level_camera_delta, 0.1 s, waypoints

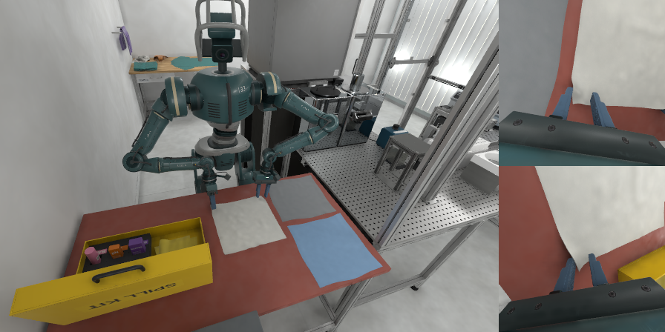R -142 818 768, 12 93 -36, 28 -38 -88, 26. L 91 809 838, -11 96 -26, -95 -18 -26, 34. Base. Camera 843, 2 60 80, 100 -4 0

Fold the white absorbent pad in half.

R498490506499500500500 L505479503500500499500 B500500500
